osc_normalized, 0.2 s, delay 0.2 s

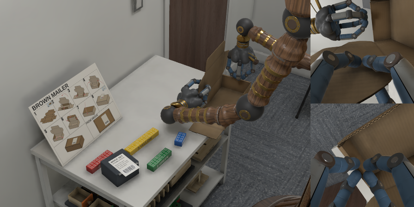R 604 -164 108, -1 0 -100, 85 53 -1, 16, tips 0 -19 175, 16 0 174, 0 16 174, -16 0 174. L 628 66 132, 17 -99 -4, -60 -7 -80, 13, tips 0 14 178, 15 -1 175, -2 -19 176, -16 -1 176. Base. Camera -609 1475 1445, 60 -53 -60, -67 -75 -1

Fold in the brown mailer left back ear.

[-0.007, 0.061, -0.009, -0.006, 0.004, 0.219, 0.71, 0.000, -0.075, 0.044, 0.113, -0.002, 0.062, 0.000, 0.115, 0.066, -0.113, -0.002, 0.062, -0.025, 0.083, 0.002, 0.000, 0.000, 0.000, 0.30, 0.000, 0.059, 0.006, 0.081, 0.006, 0.003, -0.003, -0.052, 0.005, -0.075, -0.003, 0.005, 0.000, 0.000, 0.000]
